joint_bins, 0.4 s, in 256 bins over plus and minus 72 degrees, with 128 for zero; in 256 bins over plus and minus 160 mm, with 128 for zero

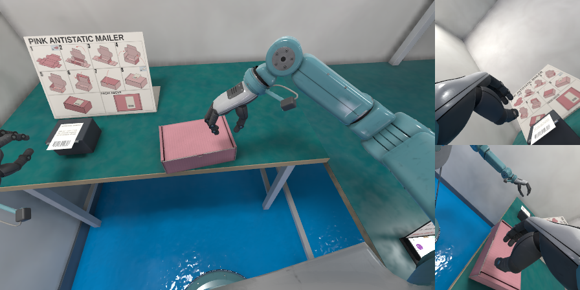R joints 61 39 -45 104 84 -79 -30, 479 -130 174, 4 2 -100, 18 98 2, 40, tips 15 20 124, 21 74 125, 4 74 125. L joints -2 42 4 103 17 6 26, 556 391 170, 87 -13 -47, -46 7 -88, 22, tips 15 -28 124, 21 -65 125, 4 -65 125. Torso joints 298. Base. Head -14 52. Camera 144 -19 546, 60 -15 -78, -25 -97 0

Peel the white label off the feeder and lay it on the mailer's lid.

128 128 128 128 128 128 128 105 128 128 128 128 128 128 128 128 128 142 119 113 97 123 150 124 58 128 128 128 128 128 128 128 128 128 128 128 128 128 128 128
